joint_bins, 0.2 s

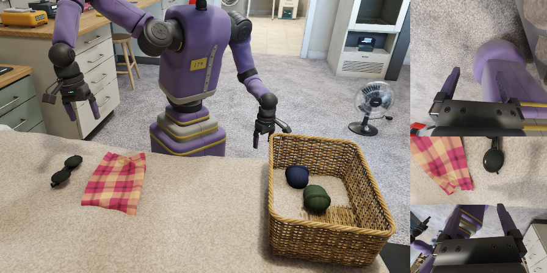R joints 52 144 -90 119 132 -44 -3, 110 -419 729, 12 12 -99, -69 -71 -17, 67. L joints -3 29 -14 115 22 -90 23, 251 194 504, 0 0 -100, 0 -100 0, 68. Torso joints 138. Camera 978 -605 1148, -70 50 -51, 57 82 2

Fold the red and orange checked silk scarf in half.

129 128 128 127 129 127 127 255 128 128 128 128 128 128 128 255 128
